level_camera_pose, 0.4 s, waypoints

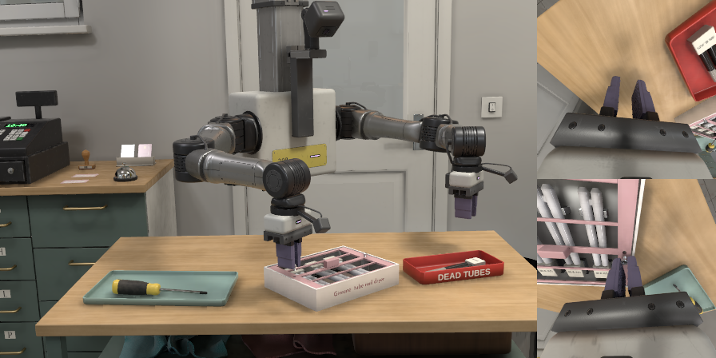R 29 420 1247, 0 100 0, -65 0 -76, 8. L 467 395 1501, 0 100 0, -60 0 -80, 22. Base. Camera 496, -1 19 98, 100 3 0
R507605562500600500435500424008 L617599625500600500440500420022 B500500500

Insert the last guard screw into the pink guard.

R507608562500600500435500424008
